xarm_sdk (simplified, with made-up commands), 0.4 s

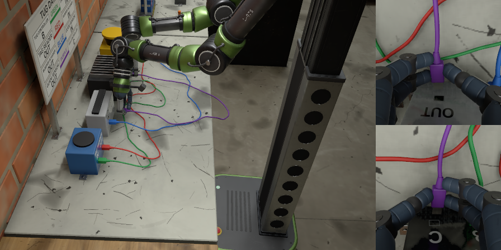R 576 -166 47, -1 10 -100, -25 96 10, 8, tips 0 -13 144, 12 12 146, -12 12 146. L 559 80 47, 1 -9 -100, 7 99 -9, 9, tips 0 13 144, 12 -13 145, -12 -14 146. Base. Camera 266 1129 925, 4 -75 -66, -100 -8 4
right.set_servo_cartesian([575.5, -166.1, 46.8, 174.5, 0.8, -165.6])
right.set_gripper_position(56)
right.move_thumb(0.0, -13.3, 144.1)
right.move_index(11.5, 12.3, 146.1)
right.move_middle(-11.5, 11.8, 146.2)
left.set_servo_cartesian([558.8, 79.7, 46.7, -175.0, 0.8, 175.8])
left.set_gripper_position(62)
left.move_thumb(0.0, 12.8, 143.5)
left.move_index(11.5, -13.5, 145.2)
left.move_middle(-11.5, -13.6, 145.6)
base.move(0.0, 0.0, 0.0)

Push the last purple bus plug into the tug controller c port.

right.set_servo_cartesian([584.2, -166.9, 48.6, 174.0, 0.8, -165.2])
right.set_gripper_position(0)
right.move_thumb(0.0, 7.1, 134.7)
right.move_index(11.5, -6.3, 137.4)
right.move_middle(-11.5, -8.8, 136.3)
left.set_servo_cartesian([568.4, 80.3, 48.5, -177.2, 1.5, 174.8])
left.set_gripper_position(0)
left.move_thumb(0.0, 1.5, 139.2)
left.move_index(11.5, -2.8, 141.1)
left.move_middle(-11.5, -2.1, 141.2)
base.move(0.1, 0.1, 0.0)
